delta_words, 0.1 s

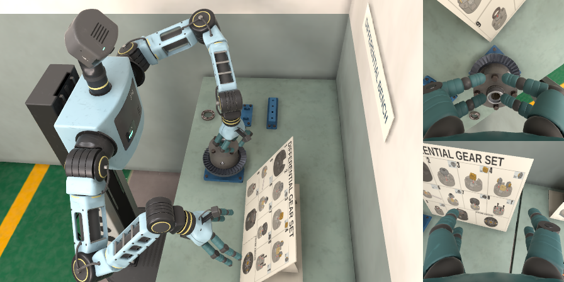R -35 963 506, 71 70 9, 12 0 -99, 112, tips 18 -66 131, 19 65 131, -19 65 132, -19 -66 131. L -12 1063 902, 0 100 0, -81 0 -58, 21, tips 19 19 110, 19 -19 109, -19 -19 109, -19 19 109. Base. Camera 1223, -6 75 66, 100 8 0

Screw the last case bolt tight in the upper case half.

R right 0 tipaway 0 close 1t500500500i500500500m500500500r500500500 L right 3 away 1 ccw 13 close 1t500500500i500500500m500500500r500500500 B500500500
